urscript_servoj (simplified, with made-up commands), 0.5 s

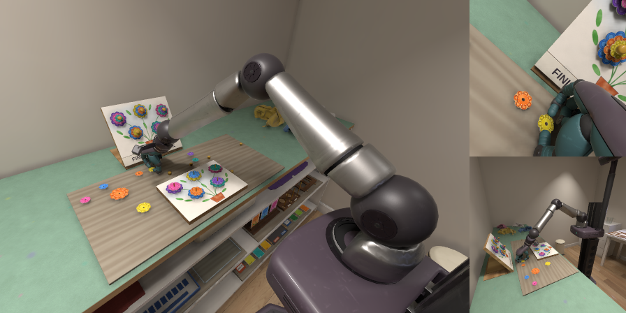R joints -9 67 23 65 -57 18 41, 706 268 9, 0 0 -100, 94 35 0, 12, tips 17 27 107, 18 64 108, 6 43 74, -10 40 66, -22 39 60. Torso joints 743. Base. Camera -3 366 542, 69 -47 -56, -51 -86 9
servoj([-0.1611, 1.1772, 0.3981, 1.1397, -0.9872, 0.3221, 0.7070])
rq_move(224)
set_thumb([0.017, 0.027, 0.107])
set_index([0.018, 0.064, 0.108])
set_middle([0.006, 0.043, 0.074])
set_ring([-0.010, 0.040, 0.066])
set_little([-0.022, 0.039, 0.060])
set_torso([0.743])
set_base([0.000, 0.000, 0.0000])

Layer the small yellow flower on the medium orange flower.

servoj([-0.1607, 1.1764, 0.3990, 1.1399, -0.9863, 0.3234, 0.7058])
rq_move(255)
set_thumb([0.017, 0.032, 0.105])
set_index([0.019, 0.059, 0.105])
set_middle([0.006, 0.043, 0.071])
set_ring([-0.010, 0.040, 0.063])
set_little([-0.021, 0.039, 0.057])
